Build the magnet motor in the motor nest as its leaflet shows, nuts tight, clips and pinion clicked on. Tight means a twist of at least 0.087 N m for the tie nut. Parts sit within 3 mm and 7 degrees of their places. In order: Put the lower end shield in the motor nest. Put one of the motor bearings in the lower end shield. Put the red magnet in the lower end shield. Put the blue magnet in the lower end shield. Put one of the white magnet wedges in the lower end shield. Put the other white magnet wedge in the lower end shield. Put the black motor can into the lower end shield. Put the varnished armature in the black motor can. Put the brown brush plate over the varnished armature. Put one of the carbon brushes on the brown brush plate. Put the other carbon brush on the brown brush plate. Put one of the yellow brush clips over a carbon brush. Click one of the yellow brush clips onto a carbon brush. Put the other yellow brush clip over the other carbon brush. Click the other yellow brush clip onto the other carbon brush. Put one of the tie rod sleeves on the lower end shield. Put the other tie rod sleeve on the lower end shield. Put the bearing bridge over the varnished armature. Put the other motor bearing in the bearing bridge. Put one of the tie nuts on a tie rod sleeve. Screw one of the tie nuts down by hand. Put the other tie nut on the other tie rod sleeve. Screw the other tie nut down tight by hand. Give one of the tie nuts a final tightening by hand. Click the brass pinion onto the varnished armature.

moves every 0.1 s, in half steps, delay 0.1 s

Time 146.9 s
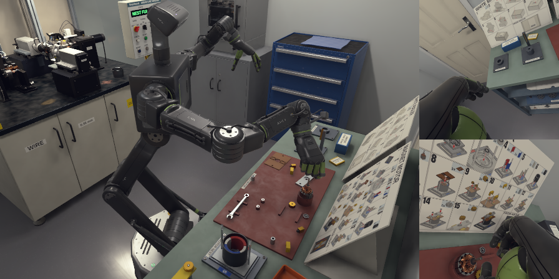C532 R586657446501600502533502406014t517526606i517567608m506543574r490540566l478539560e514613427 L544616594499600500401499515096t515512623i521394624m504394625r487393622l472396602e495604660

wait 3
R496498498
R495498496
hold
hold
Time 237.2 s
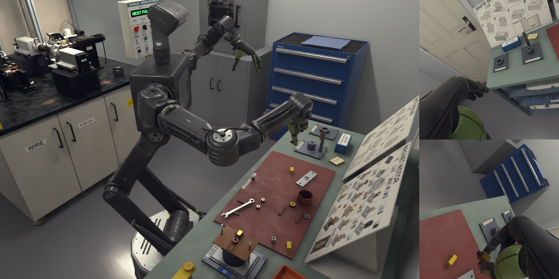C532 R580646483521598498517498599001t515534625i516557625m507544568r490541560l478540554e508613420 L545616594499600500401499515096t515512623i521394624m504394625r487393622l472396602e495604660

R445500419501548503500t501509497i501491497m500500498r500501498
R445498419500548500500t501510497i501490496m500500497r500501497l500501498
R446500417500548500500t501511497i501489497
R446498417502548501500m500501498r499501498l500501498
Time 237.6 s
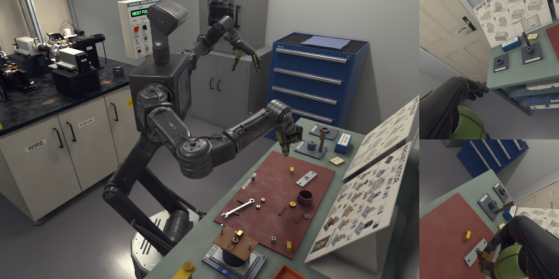C532 R569646465518598491551498586001t516535624i516557626m507544566r490542558l479541553e489611406 L545616594499600500401499515096t515512623i521394624m504394625r487393622l472396602e494604660

R446498417502550501500m500501498
R443498418499550502500t501510497i502489496
R443500418499548502500
R446500417502548501500
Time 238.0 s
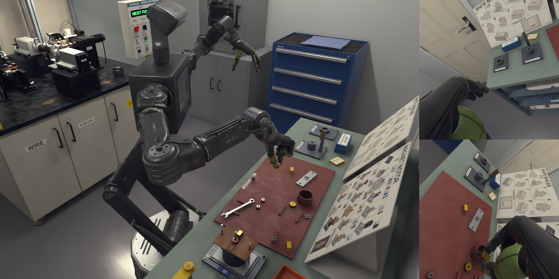C532 R557646447514598486578498562001t515535624i516557626m507545563r490543557l478542551e469609399 L544616594499600500401499515096t515512623i521394624m504394625r487393622l472396602e495604660

R448498418502548501500
R445498419500548500500t501509497i501491497r500500499
R445498419500548500500t501506498i501494498
R445498419500548500500t501505498i501495498m500499502r500499501l500499501
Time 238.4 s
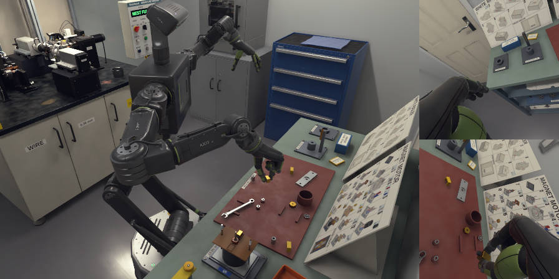C532 R545647429508598484595497530001t515535624i516557626m507545563r490543556l478542551e451606397 L544616594499600500401499515096t515512623i521394624m504394625r487393622l472396602e495604660

R446498417499548502500t501505499m500499503r500499503l500499502
R446498417499548502500m500499503l501499503
R446498417500548500500m500500502r500500502e443492511
R448500418500548500500e450498512
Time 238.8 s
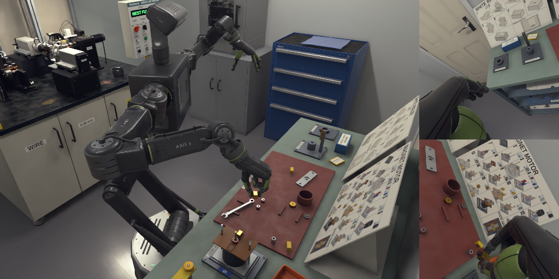C532 R533647411501598483600498495001t516534625i516557626m507544566r490542559l478541553e436603399 L544616594499600500401499515096t515512623i521394624m504394625r487393622l472396602e495604660

R448500418500548500500
R448508418500548500500
R448520422500546500500
R459542437500536500500
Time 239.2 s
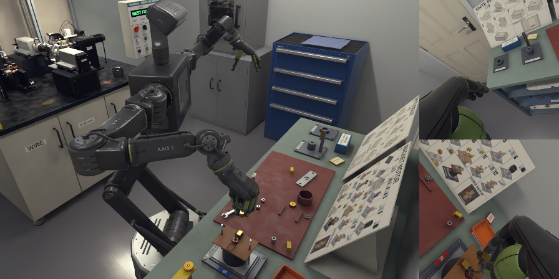C532 R522648393496599485592498460001t516534625i516557626m507544567r490542560l479541554e426602401 L544616594499600500401499515096t515512623i521394624m504394625r487393622l472396602e495604660

R471560455499526502500
R486562477499516502500t501506498m500500501
R494550493
R500528500
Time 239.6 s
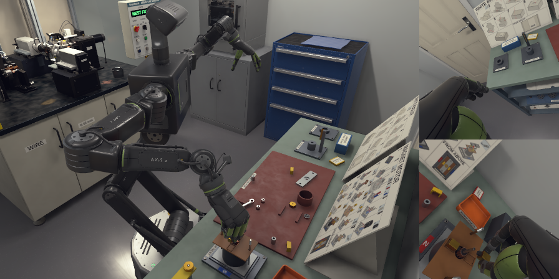C532 R515659383492599486581499441001t516534625i516558626m507544567r490542560l479541554e424601402 L544616594499600500401499515096t515512623i521394624m504394625r487393622l472396602e495604660

R499508502t500505499
hold
Rr500500501
hold
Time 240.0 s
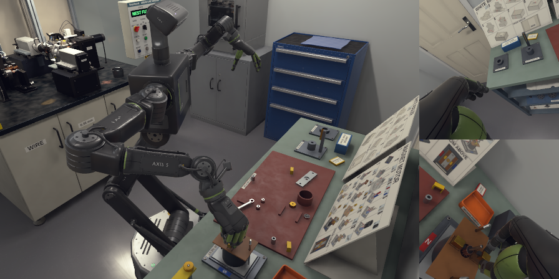C532 R515663382492599486581498441001t516534625i516558626m507544568r490542560l479541554e424601402 L544616594499600500401499515096t515512623i521394624m504394625r487393622l472396602e495604660

hold
R502498501
R503498503
hold
hold
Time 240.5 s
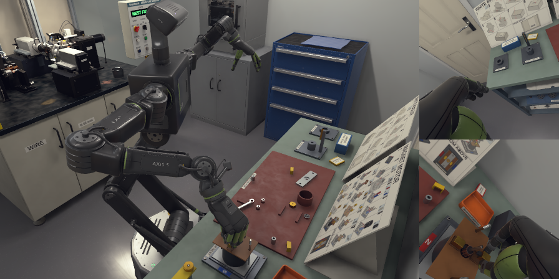C532 R515663383492599486581498441001t515534625i516558626m507544568r490542560l479541554e424601402 L544616594499600500401499515096t515512623i521394624m504394625r487393622l472396602e495604660

R500498500
hold
R499502502
R499508502502496501500
R500508504502494501500
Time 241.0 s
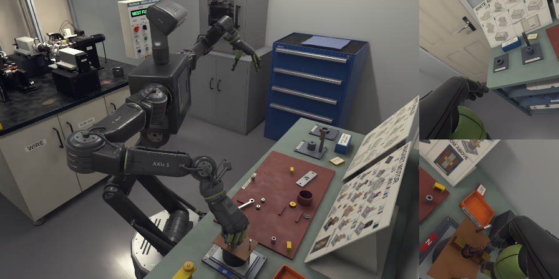C532 R515663383492599486581499441001t515534625i516558626m507544568r490542560l479541554e424601402 L544616594499600500401499515096t515512623i521394624m504394625r487393622l472396602e495604660

R500504504
R500504504
R501508503
R499508502
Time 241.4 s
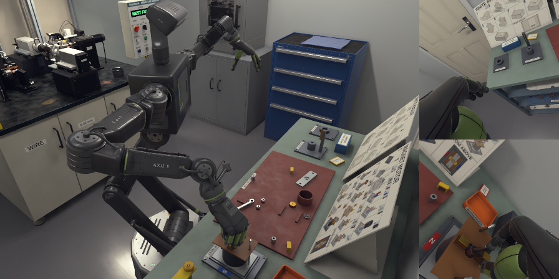C532 R516665383492599487582499443001t515534625i516558626m507544568r490542560l479541554e424601402 L544616594499600500401499515096t515512623i521394624m504394625r487393622l472396602e495604660

hold
R500500500t501507498
Rr500500499
Rt502509497i501493498m500500499l500500499
Ri501492498m500500498r500500498
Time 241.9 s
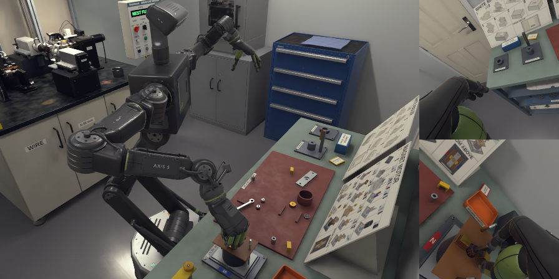C532 R516666383492599487582499443001t515535625i516557626m507544568r490542560l479541554e425601402 L544616594499600500401499515096t515512623i521394624m504394625r487393622l472396602e495604660

R500494500t501511497i501490497m500500497r500501497l500501498
R499484502m500500497
R499480502t501509497i502491497r500501498l500501498
Rt501506498i501494498l500500499
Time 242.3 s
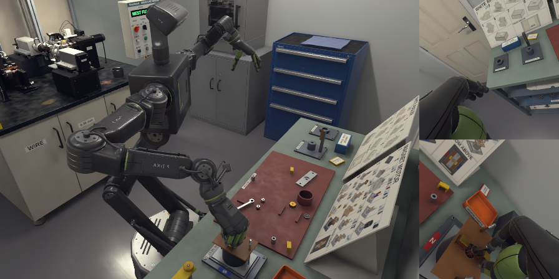C532 R516664383492599487582499443001t516535624i516558626m507544565r490543557l478541552e424601402 L544616594499600500401499515096t515512623i521394624m504394625r487393622l472396602e495604660

R500494500t501505499i501495499m499500501r500499501l500499501
Rm499500502r500499502l501499502
Rm500500503r500499503l501499502
R501500503494500504500l501500502
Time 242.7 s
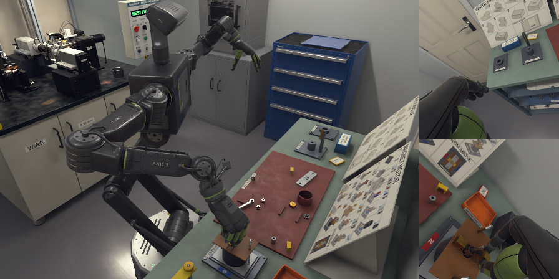C532 R515663383492599487582499443001t516535625i516558626m506544565r490542558l478541553e424601402 L544616594499600500401499515096t515512623i521394624m504394625r487393622l472396602e495604660

R501502503482500512500
R502504505473498517500
R502504505476498516500
R501504503482500512500
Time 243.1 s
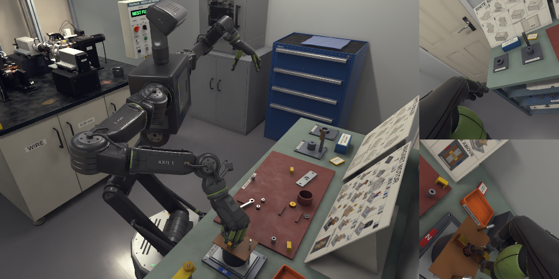C532 R515664383485596476583499444001t516535625i516558626m507544567r490542560l479541554e428601401 L544616594499600500401499515096t515512623i521394624m504394625r487393622l472396602e495604660

R501506503
R501508503
R499508502
R499506502
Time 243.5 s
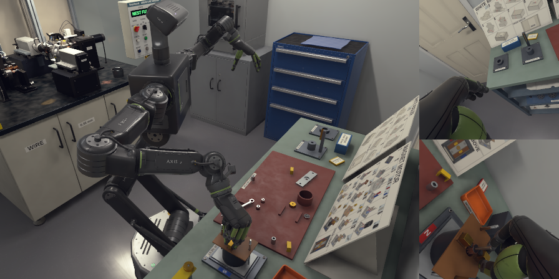C532 R515665383480593469583499444001t516535625i516558626m507544567r490542560l479541554e432602400 L544616594499600500401499515096t515512623i521394624m504394625r487393622l472396602e495604660

hold
hold
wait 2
R499500502
hold
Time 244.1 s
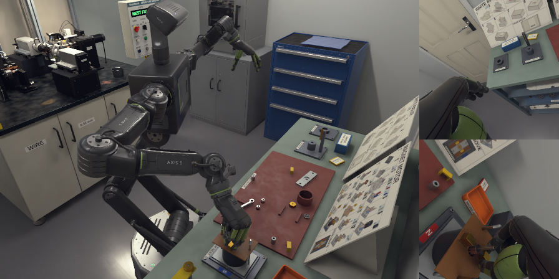C532 R515666384480593469583499444001t516535625i516558626m507544567r490542560l479541554e432602400 L544616594499600500401499515096t515512623i521394624m504394625r487393622l472396602e495604660

hold
Rt500502499i500497499
Rt500499500i500499500
Rt500498500i500502500
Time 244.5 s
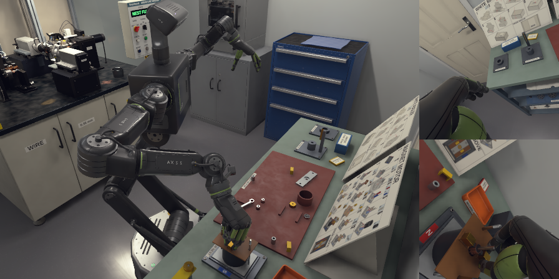C532 R515666384480593469583499444001t516535625i516558626m507544567r490542560l479541554e432602400 L544616594499600500401499515096t515512623i521394624m504394625r487393622l472396602e495604660

Rt500496500i500504500
Rt500493500i499509499m500500502r500500502l500499501
Rt500496500m500499503l500500502
Ri499507499m500499504r500500503l500500502
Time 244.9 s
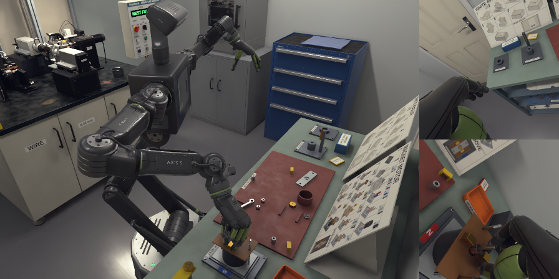C532 R515666384480593469583499444008t516530625i516561626m507544568r490542560l479540555e432602400 L544616594499600500401499515096t515512623i521394624m504394625r487393622l472396602e495604660

Rt500501500i500501500m500499504l500500502
R500492500i500498500r500500502
R498480499t499501499i500497500m499500502r500500502l500500502
R498470499m499501502
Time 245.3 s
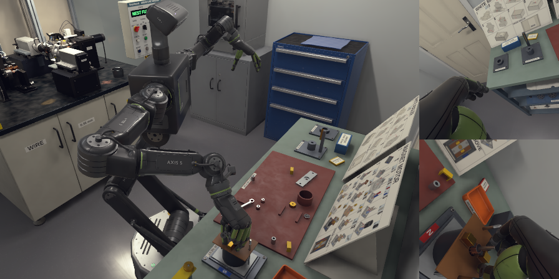C532 R515666384480593469583499444011t515529625i515567625m507543572r490542563l478540557e432602400 L544616594499600500401499515096t515512623i521394624m504394625r487393622l472396602e495604660

R499462502r500499501l500500501
R501466503r500499501
Rt500500501
Rl501499501
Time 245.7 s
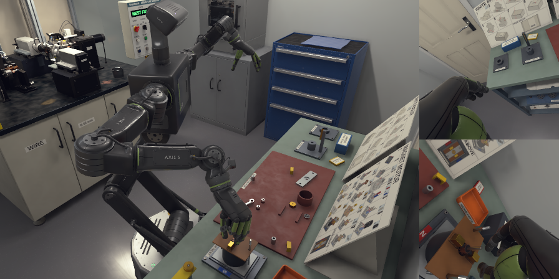C532 R515659384480593469583499444010t515530624i515565625m506544574r490541565l478540559e430602400 L544616594499600500401499515096t515512623i521394624m504394625r487393622l472396602e495604660

hold
hold
R505474509500502500500t501493500i500506500
R514452523501508498500
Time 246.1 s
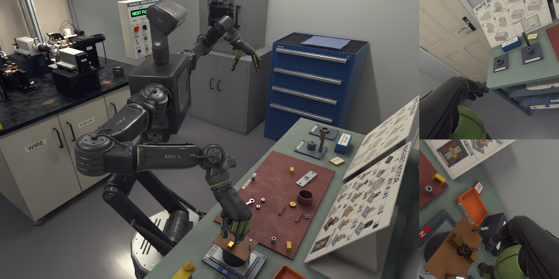C532 R515659384480593469583499444010t515529625i515565625m506544574r490540566l479539559e430602400 L544616594499600500401499515096t515512623i521394624m504394625r487393622l472396602e495604660

R534456549503516499500
R550474573503524497500
R559494583503528497500
R560508586503530497500e625524491
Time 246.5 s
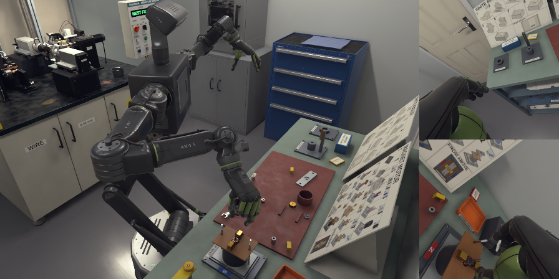C532 R523651396478594474574499433020t515523625i515571625m506544574r490540566l479539559e441605398 L544616594499600500401499515096t515512623i521394624m504394625r487393622l472396602e495604660

R560514586503530497500
R558512585503530497500
R556514589503530497500
R555514590504530495500e621510537
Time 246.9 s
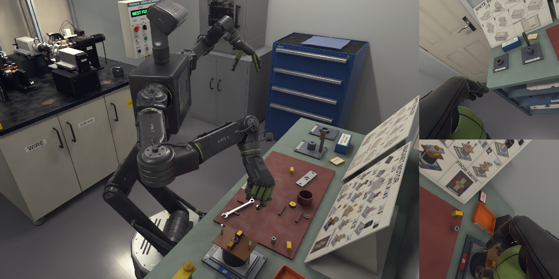C532 R536655414474595483557500418020t515523625i515571625m506544574r490540566l479539559e468610399 L545616594499600500401499515096t515512623i521394624m504394625r487393622l472396602e495604660

R556514589504530495500e612482543
R555512586502530496500e610464553
R556510584502530496500e605464561
R556512584502530494500e595472568 Le497498501
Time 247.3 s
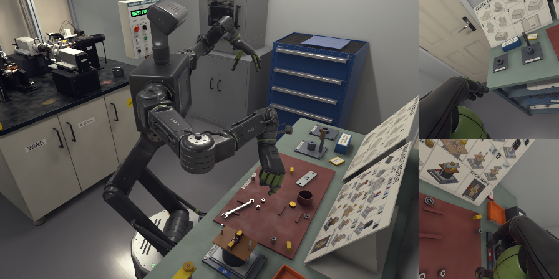C532 R548658434474596491538501407020t515523625i515571625m506544574r490540566l479539559e493608408 L545616594499600500401499515096t515512623i521394624m504394625r487393622l472396602e495604660

R555512586502528494500e586478575
R553514585502528494500e580478583 Le504504500
R555512586500530494500e576474593
R556510584500530494500e569468600
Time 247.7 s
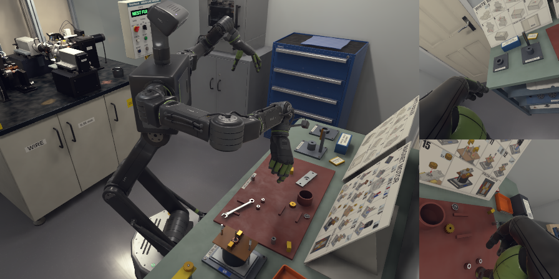C532 R561661453475597498516502401020t515523625i515571625m506544574r490540566l479539559e512603425 L545616594499600500401499515096t515512623i521394624m504394625r487393622l472396602e495604660

R554514583500528494500e558472605
R554512583500528494500e551480612
R556512584500530494500e543506615
R555516581500530494500e535528619
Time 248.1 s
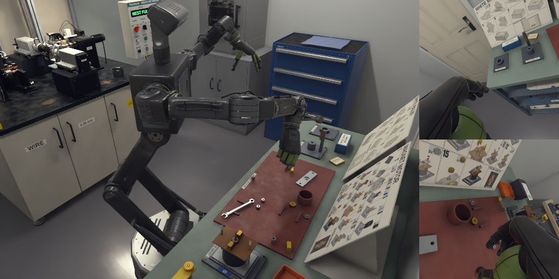C532 R573664472479598503494502400020t515523625i515571625m506544574r490540566l479539559e526597448 L545616594499600500401499515096t515512623i521394624m504394625r487393622l472396602e495604660

R547528574500526494500e526546615
R543538563500522494500e514564612 Le504502500
R528548542500514496500e503572590
R511550520499508497500e496564561
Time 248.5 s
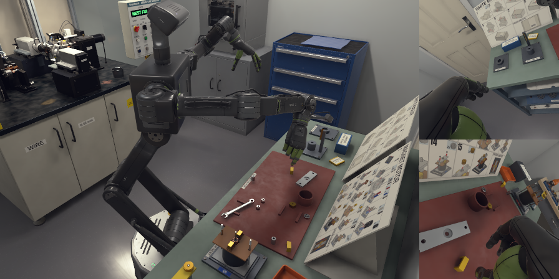C532 R584672488482598507476502403020t515523625i515571625m506544574r490540566l479539559e531606473 L545616594499600500401499515096t515512623i521394624m504394625r487393622l472396602e495604660

R503534503
hold
hold
R496496498501500498500
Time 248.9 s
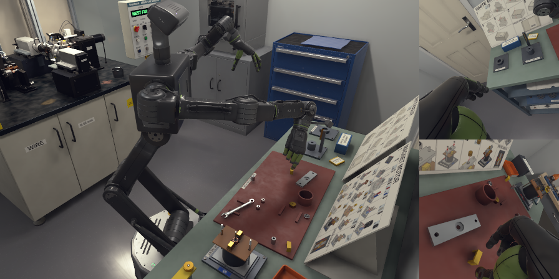C532 R585678489483598506474502404020t515523625i515571625m506544574r490540566l479539559e531615481 L545616594499600500401499515096t515512623i521394624m504394625r487393622l472396602e495604660

R496498498
hold
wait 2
R495496496
hold
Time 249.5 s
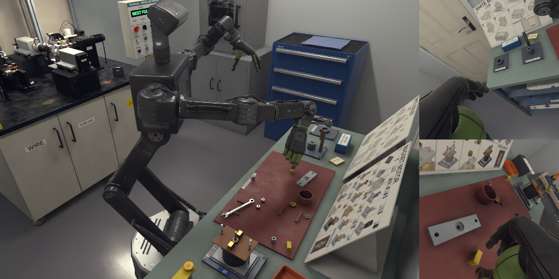C532 R585678489484598507473502404020t515523625i515571625m506544574r490540566l479539559e531615481 L545616594499600500401499515096t515512623i521394624m504394625r487393622l472396602e495604660

R495498496
R495498496
hold
hold
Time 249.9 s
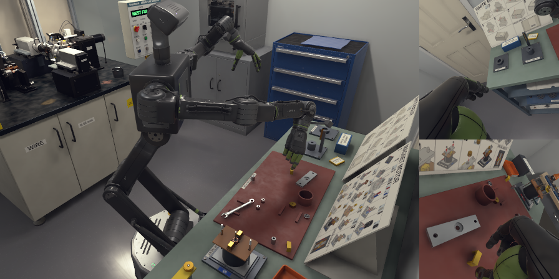C532 R585678489484598507473502404020t515523625i515571625m506544574r490540566l479539559e531614479 L545616594499600500401499515096t515512623i521394624m504394625r487393622l472396602e495604660

R496516500
R496534500
R496534498
R497522497
